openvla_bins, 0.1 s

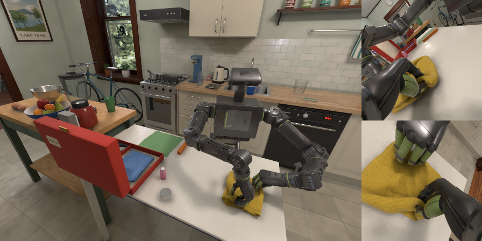R 253 347 741, -38 71 59, 79 58 -20, 15, tips 15 30 124, 21 60 125, 4 60 125, -13 55 122, -28 59 110. L 380 320 801, -34 74 58, 81 54 -22, 3, tips 15 -35 124, 21 -52 126, 6 -52 126, -13 -45 120, -28 -49 109. Base. Camera 1469, 1 -89 -45

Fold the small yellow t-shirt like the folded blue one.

128 128 129 129 128 129 20 128 129 128 128 127 128 128 127 128 128 127 128 128 126 128 128 128 128 128 128 128 0 128 128 128 128 128 128 128 128 128 128 128 128 128 128 128 128 128 128
